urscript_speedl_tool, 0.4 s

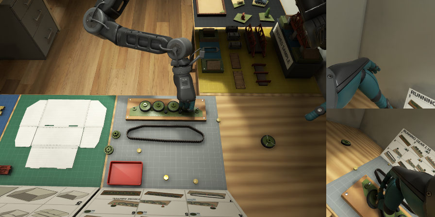R 77 698 434, 1 100 -6, 15 -6 -99, 4, tips 17 33 106, 18 59 108, 6 45 63, -10 42 56. L 334 378 168, -52 63 -57, -65 14 75, 96, tips 15 12 123, 21 -106 124, 4 -106 125, -13 -107 122. Base. Camera 748, -2 86 52, 100 2 0

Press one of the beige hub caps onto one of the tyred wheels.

speedl(in_tool([-0.003, -0.017, 0.002, 0.00, 0.00, 0.00]), a=5) # right
rq_move(255) # right
set_thumb([0.000, 0.000, 0.000]) # right
set_index([0.000, 0.000, 0.000]) # right
set_middle([0.000, 0.000, 0.000]) # right
set_ring([0.000, 0.000, 0.000]) # right
speedl(in_tool([0.000, 0.000, 0.000, 0.00, 0.00, 0.00]), a=5) # left
rq_move(0) # left
set_thumb([0.000, 0.000, 0.000]) # left
set_index([0.000, 0.000, 0.000]) # left
set_middle([0.000, 0.000, 0.000]) # left
set_ring([0.000, 0.000, 0.000]) # left
set_base([0.000, 0.000, 0.000])
